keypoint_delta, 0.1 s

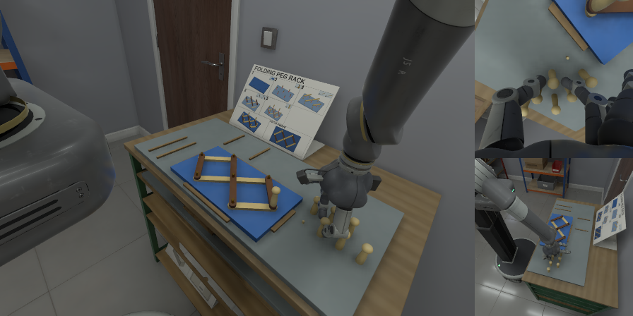R 242 422 374, 0 100 8, 8 -8 99, 28, tips 0 -27 175, 30 124 157, 0 24 178, -30 122 160. Base. Camera 493, 4 56 83, 100 -6 0

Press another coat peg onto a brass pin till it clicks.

R500508500501499509499500493t500504500i500500500m500495500r500503497 B500500500
